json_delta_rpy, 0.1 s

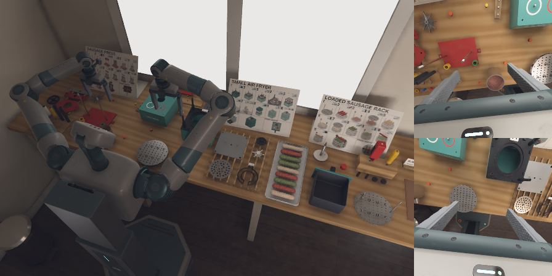R 516 -77 361, 0 0 -100, 0 -100 0, 128. L 574 404 268, 0 0 -100, 0 -100 0, 128. Base. Camera -409 -652 1446, 58 23 -78, 33 -94 -4

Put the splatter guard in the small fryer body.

{"right": {"position": {"x": -2.2, "y": -10.1, "z": -9.8}, "grip": 0.69}}
